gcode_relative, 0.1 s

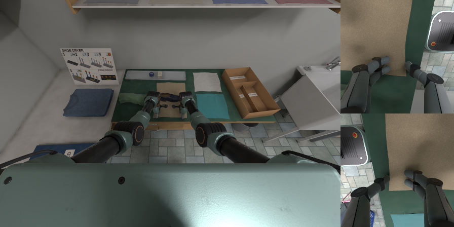R 562 -94 17, 2 0 -100, 100 0 2, 30, tips 0 -24 146, 12 23 147, -12 23 146. L 565 101 17, 2 0 -100, -100 0 -2, 30, tips 0 24 146, 12 -23 147, -12 -23 147. Base. Head 0 60. Camera 121 0 813, 49 0 -87, 0 -100 0

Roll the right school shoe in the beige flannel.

T1 G91 G1 X-0.6 Y-0.7 Z-0.3 A0.0 B0.0 C0.0 S29.6
T2 G91 G1 X0.0 Y0.0 Z0.0 A0.0 B0.0 C0.0 S29.8
T2 M100 (index) 0.0 0.0 -1.0
